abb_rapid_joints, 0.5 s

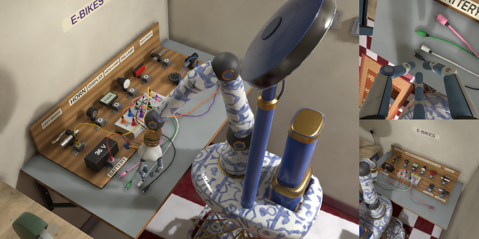R joints -21 8 17 131 18 33 116, 323 260 87, 2 27 -96, -6 -96 -27, 20, tips 0 -18 146, 15 9 146, -16 9 146. Torso joints 505. Base. Camera -315 997 1387, 38 -58 -72, -84 -54 -1
MoveAbsJ [-20.7,7.5,16.8,130.9,17.9,32.6,116.4], vmax, fine, tool0;
g_MoveTo 19.7;
Set_thumb [0.0,-18.1,146.5];
Set_index [15.1,8.9,146.4];
Set_middle [-15.6,8.9,146.4];
Set_torso [505.2];
Set_base [0.0,0.0,0.0];

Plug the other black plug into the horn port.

MoveAbsJ [-21.0,9.5,17.2,132.6,18.9,29.1,115.5], vmax, fine, tool0;
g_MoveTo 20.0;
Set_thumb [0.0,-17.3,146.5];
Set_index [15.2,8.8,146.3];
Set_middle [-15.1,9.1,146.5];
